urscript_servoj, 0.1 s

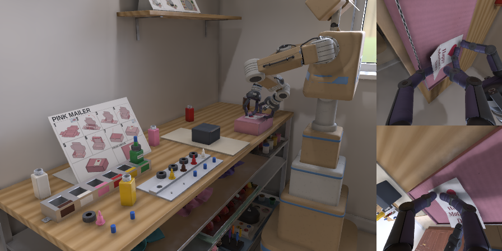R joints 82 6 -108 76 -44 0 -68, 424 11 88, 9 42 -90, -66 -65 -37, 5, tips 0 -13 146, 0 8 144. L joints 75 14 -120 119 -22 -65 -34, 340 9 102, 56 -43 -71, 78 -4 63, 19, tips 0 16 146, 0 -19 147. Torso joints 575. Base. Camera -154 1665 578, 50 -81 -31, -85 -52 -1
servoj([1.4301, 0.1105, -1.8862, 1.3322, -0.7694, -0.0076, -1.1813]) # right
rq_move(246) # right
set_thumb([0.000, -0.013, 0.146]) # right
set_index([0.000, 0.008, 0.144]) # right
servoj([1.3005, 0.2494, -2.0954, 2.0802, -0.3835, -1.1375, -0.5906]) # left
rq_move(217) # left
set_thumb([0.000, 0.016, 0.146]) # left
set_index([0.000, -0.019, 0.147]) # left
set_torso([0.575])
set_base([0.000, 0.000, 0.0000])

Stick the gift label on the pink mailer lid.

servoj([1.4139, 0.1036, -1.8980, 1.3053, -0.7582, -0.0089, -1.1961]) # right
rq_move(192) # right
set_index([0.000, 0.035, 0.152]) # right
servoj([1.2881, 0.2537, -2.0820, 2.1113, -0.4137, -1.1554, -0.5727]) # left
rq_move(212) # left
set_index([0.000, -0.022, 0.147]) # left
